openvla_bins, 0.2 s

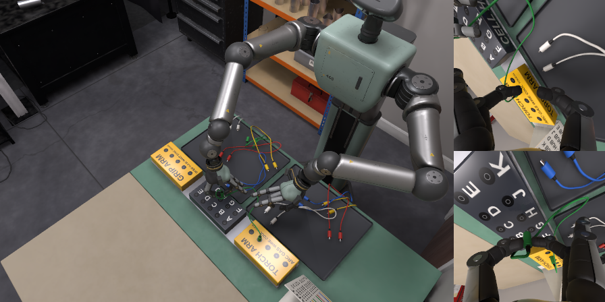R -15 169 1323, 19 77 61, 95 -31 10, 8, tips 0 -16 128, 23 84 143, 0 9 131, -23 84 143. L 184 213 1274, -47 65 60, 88 28 39, 22, tips 0 21 129, 23 -103 129, 0 -19 131, -23 -102 129. Base. Camera 1271, -1 -59 -81

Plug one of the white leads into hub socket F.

122 128 130 125 105 113 0 128 128 128 128 128 128 128 128 128 128 128 128 126 134 133 118 191 151 44 128 128 128 128 128 128 128 128 128 128 128 128 128 128 128
